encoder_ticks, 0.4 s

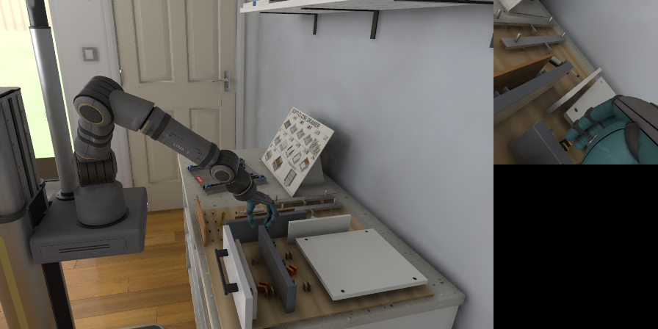R joints 77 34 55 109 -8 21 -35, 495 -164 122, 0 1 -100, 99 15 0, 28, tips 13 19 104, 18 59 105, 4 60 105. Torso joints 497. Base. Camera 269 -963 627, 21 90 -37, 98 -22 2
2919,2430,2676,3293,1951,2282,1651,28,13,19,104,18,59,105,4,60,105,497,0,0,2048

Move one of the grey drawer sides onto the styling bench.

2873,2527,2574,3133,1925,2316,1656,28,13,19,105,18,60,106,4,60,105,497,0,0,2048
